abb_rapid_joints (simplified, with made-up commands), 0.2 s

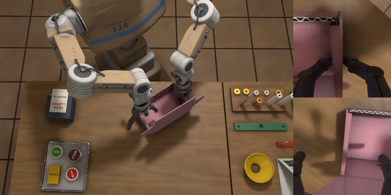R joints 113 14 -117 94 -70 8 78, 454 -188 894, 17 -9 -98, 1 100 -9, 126, tips 0 -75 146, 0 74 146. L joints 101 -10 -120 68 -62 10 80, 464 41 829, 18 0 -98, 0 100 0, 4, tips 0 6 145, 0 -14 146. Torso joints 456. Base. Camera 697 -339 2103, -25 18 -95, 57 82 0
T_ROB_R: MoveAbsJ [112.7,14.1,-117.4,93.9,-69.6,7.8,78.1], v10, fine, tool0;
T_ROB_R: g_MoveTo 126.1;
T_ROB_R: Set_thumb [0.0,-74.7,146.0];
T_ROB_R: Set_index [0.0,74.2,146.4];
T_ROB_L: MoveAbsJ [101.1,-10.3,-119.6,67.5,-62.3,9.7,80.4], v10, fine, tool0;
T_ROB_L: g_MoveTo 3.8;
T_ROB_L: Set_thumb [0.0,6.1,145.4];
T_ROB_L: Set_index [0.0,-14.3,146.2];
Set_torso [456.4];
Set_base [0.0,0.0,0.0];

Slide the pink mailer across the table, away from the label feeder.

T_ROB_R: MoveAbsJ [107.9,13.7,-119.1,91.8,-67.3,3.9,77.9], v200, fine, tool0;
T_ROB_R: Set_thumb [0.0,-74.7,145.9];
T_ROB_R: Set_index [0.0,74.5,146.2];
T_ROB_L: g_MoveTo 6.5;
T_ROB_L: Set_thumb [0.0,8.7,145.4];
T_ROB_L: Set_index [0.0,-16.3,146.2];
